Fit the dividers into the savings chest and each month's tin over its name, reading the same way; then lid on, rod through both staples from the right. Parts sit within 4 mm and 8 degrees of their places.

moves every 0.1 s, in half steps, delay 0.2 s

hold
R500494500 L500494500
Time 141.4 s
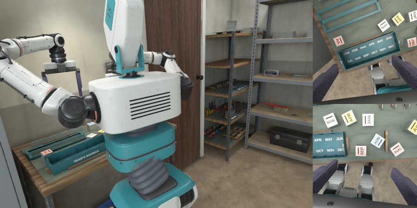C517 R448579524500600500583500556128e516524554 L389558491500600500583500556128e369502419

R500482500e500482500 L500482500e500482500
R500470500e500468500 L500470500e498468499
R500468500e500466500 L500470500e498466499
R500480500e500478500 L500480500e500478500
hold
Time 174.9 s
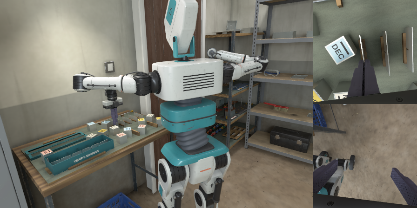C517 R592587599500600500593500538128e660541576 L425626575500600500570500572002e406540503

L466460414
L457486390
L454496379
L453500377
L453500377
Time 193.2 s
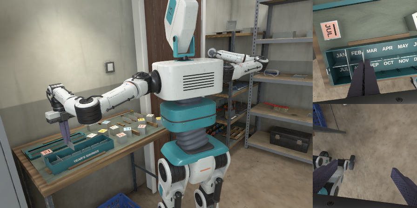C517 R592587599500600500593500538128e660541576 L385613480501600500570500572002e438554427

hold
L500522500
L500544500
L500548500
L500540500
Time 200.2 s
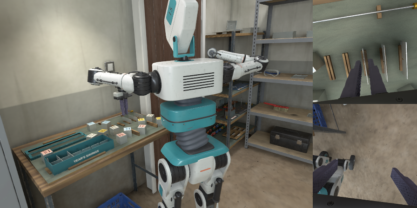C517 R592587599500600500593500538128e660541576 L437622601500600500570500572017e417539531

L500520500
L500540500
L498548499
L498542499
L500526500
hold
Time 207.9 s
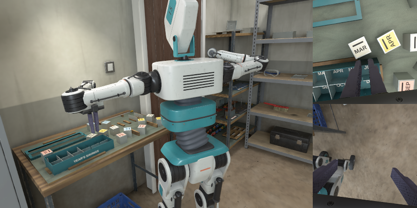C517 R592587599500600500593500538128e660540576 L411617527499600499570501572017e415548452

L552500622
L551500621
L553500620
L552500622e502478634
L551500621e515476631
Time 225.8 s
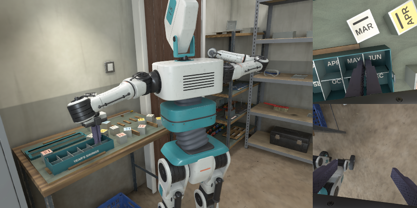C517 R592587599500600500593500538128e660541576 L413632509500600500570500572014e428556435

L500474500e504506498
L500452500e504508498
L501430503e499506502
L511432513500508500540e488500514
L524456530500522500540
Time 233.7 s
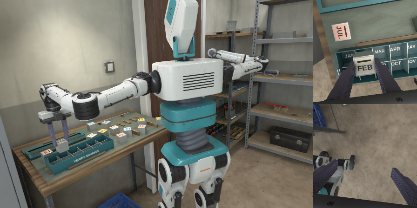C517 R592587599500600500593500538128e660541576 L379611477500600500570500571046e436551428

L500540500
L501538498
L501528498502498501500
L501530498
L500536500
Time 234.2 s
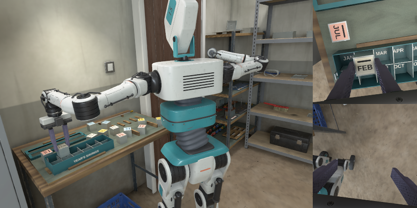C517 R592587599500600500593500538128e660541576 L380620476500600500569500572046e437551428

L500532500e499508502
L500522500e499508502
L500510500e499506502
hold
L500500500
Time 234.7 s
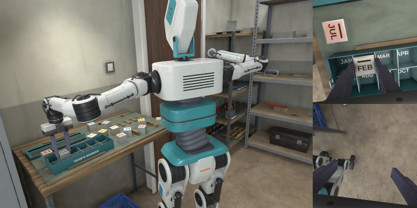C517 R592587599500600500593500538128e660541576 L379626476500600500569500572046e437553428

hold
L500500500500500500510
L500500500500500500506
hold
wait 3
L500496500
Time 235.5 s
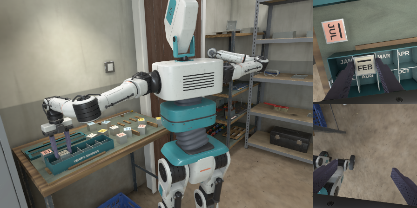C517 R592587599500600500593500538128e660541576 L379626476500600500569500572052e437553428

L502480501
L503464506
L516460532500496500500
L531464559498492499507
L544480580498488499500
L549494595500484500500e464500530
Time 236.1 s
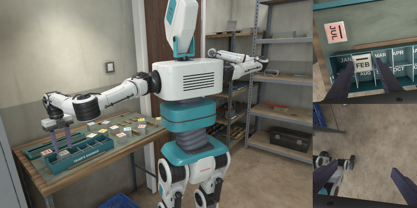C517 R592587599500600500593500538128e660541576 L382619481500600500568500573052e435551429

L552500599500482500500e461504536
L552500599501482498500e456498544
L551500600501482498500e450488552
L552502599501482498500e448490563
L552500599501482498500
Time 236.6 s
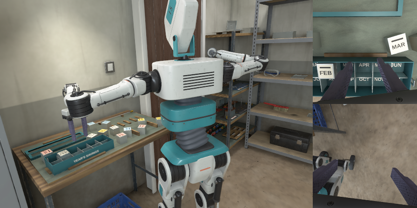C517 R592587599500600500593500538128e660540576 L395617507500600500556501583059e423550440

L550498598502482501500
L550504593502484501500
L546510584501486498500
L530522556501490498500
L513530526
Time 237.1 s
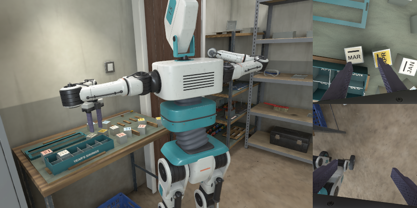C517 R592587599500600500593500538128e660540576 L411618536500600499541501591059e410545462

L503520506
L499506502
hold
hold
L500510500
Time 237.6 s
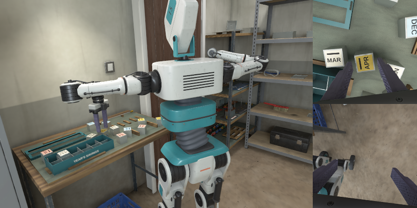C517 R592587599500600500593500538128e660540576 L412622540500600500539500592059e409545465

L500520500
L500524500
L500520500
L501512498
hold
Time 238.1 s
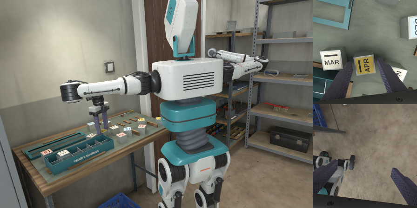C517 R592587599500600500593500538128e660540576 L412627539500600500539500592059e408545466

hold
L500500500500500500478
hold
hold
hold
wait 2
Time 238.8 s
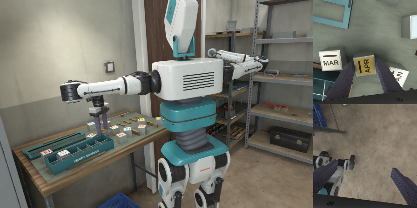C517 R592587599500600500593500538128e660540576 L412627539500600500539500592046e408545466

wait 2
L499482502
L499460502
L500432500
L500416496500502500500
L497430489500504500500
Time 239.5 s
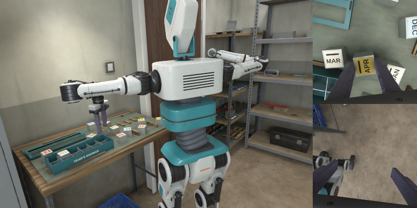C517 R592587599500600500593500538128e660540576 L412616539500600500539500592046e409545465

L494456483500510500500
L491476472500530500500
L487486463500552500500
L482492451498566499500e522518457
L480498442498576499500e525522452
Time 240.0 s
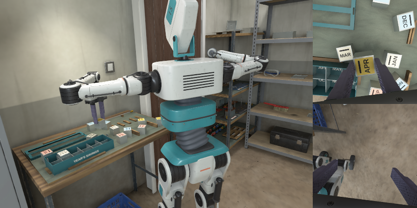C517 R592587599500600500593500538128e660540576 L410607533500600501559499581046e412545458

L481500441499580502500
L481500441499580502500
L482500443499580502500
L481500445500580500500e532516461
L482500443498580499500e532518461
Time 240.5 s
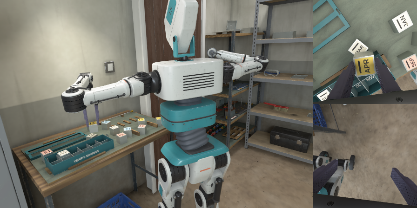C517 R592587599500600500593500538128e660541576 L404607516500600500599500512046e420550444

L480500442499580502500e533512462
L479500440499580502500e537508459
L479500440499576502500e537496463
L484504452499562502500e530488471
L489508466500546500500
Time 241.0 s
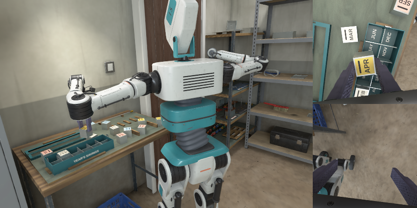C517 R592587599500600500593500538128e660541576 L399607501500600500585500448046e430552433

L493516480500526500500
L495522488
L499516495
hold
hold
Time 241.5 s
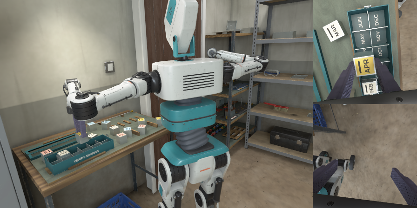C517 R592587599500600500593500538128e660540576 L398611496500600500572500430046e434551430

hold
hold
L500524500
L500546500
L500542500
L501528498e504508498
